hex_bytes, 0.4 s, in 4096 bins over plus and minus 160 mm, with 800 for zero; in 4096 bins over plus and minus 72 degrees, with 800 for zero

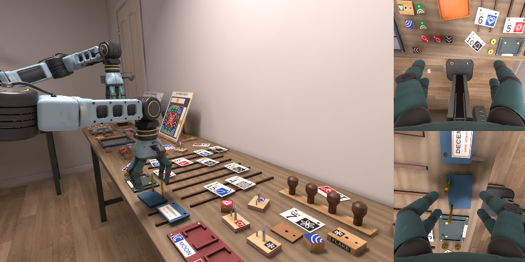R -149 296 651, -1 100 0, -79 -1 -61, 68, tips 19 -42 131, 19 42 131, -19 42 131, -19 -42 131. L -346 95 987, 0 100 0, 53 0 -85, 112, tips 19 66 131, 19 -66 131, -19 -66 131, -19 66 131. Base. Camera 357, -1 22 98, 100 4 0

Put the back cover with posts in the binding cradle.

80A804990800800800635800800800800800800800800800800800800800800800800800800000800800800800800800800800800800800800800800800
